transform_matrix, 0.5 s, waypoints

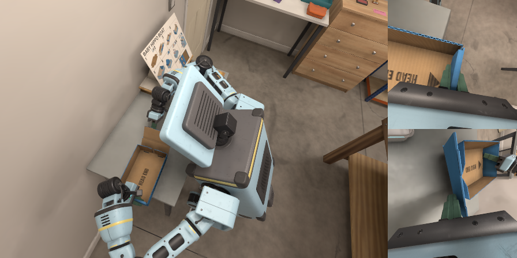R 462 -11 958, -5 65 -76, -5 76 65, 0. L 371 312 886, -46 -5 -89, -7 100 -2, 9. Base. Camera 189 401 1881, 8 -49 -87, -93 -35 12
right matrix: -0.997 -0.055 -0.051 0.462 -0.075 0.755 0.651 -0.011 0.003 0.653 -0.757 0.958; gripper: 0.000
left matrix: -0.885 -0.067 -0.460 0.371 -0.049 0.997 -0.051 0.312 0.462 -0.023 -0.886 0.886; gripper: 0.009
base: 0.000 0.000 0.000

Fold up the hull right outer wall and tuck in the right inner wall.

right matrix: -0.997 -0.052 -0.053 0.440 -0.074 0.678 0.732 0.020 -0.001 0.733 -0.680 0.961; gripper: 0.019
left matrix: -0.867 -0.076 -0.492 0.370 -0.063 0.997 -0.043 0.312 0.494 -0.007 -0.870 0.884; gripper: 0.000
